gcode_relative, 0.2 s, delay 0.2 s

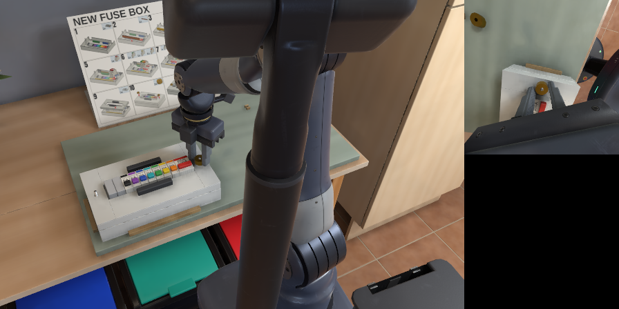R 403 84 97, 0 -1 -100, -81 -58 1, 29. Camera -290 292 806, 66 -28 -70, -36 -93 3

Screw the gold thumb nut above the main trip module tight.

G91 G1 X-0.4 Y0.1 Z0.1 A0.0 B0.0 C0.0 S0.4
